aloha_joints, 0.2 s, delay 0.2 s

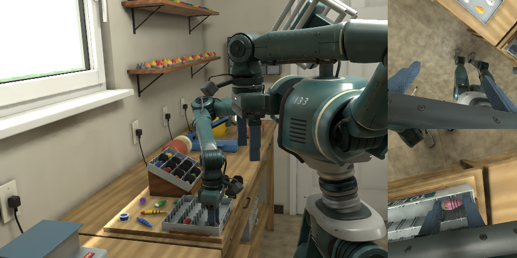R joints 86 24 -112 112 -103 70 113, 354 -57 42, 0 0 -100, 37 93 0, 37. L joints -5 127 31 122 -46 88 -137, 314 274 375, 0 0 -100, 0 -100 0, 110. Torso joints 490. Base. Camera 489 1078 603, -7 -97 -22, -100 9 -5
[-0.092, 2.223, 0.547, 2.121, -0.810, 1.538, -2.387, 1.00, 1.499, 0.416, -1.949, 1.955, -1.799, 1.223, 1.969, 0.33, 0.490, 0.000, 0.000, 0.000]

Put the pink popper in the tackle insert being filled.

[-0.092, 2.224, 0.547, 2.121, -0.809, 1.538, -2.387, 1.00, 1.489, 0.413, -1.955, 1.948, -1.810, 1.218, 1.969, 0.00, 0.490, 0.000, 0.000, 0.000]
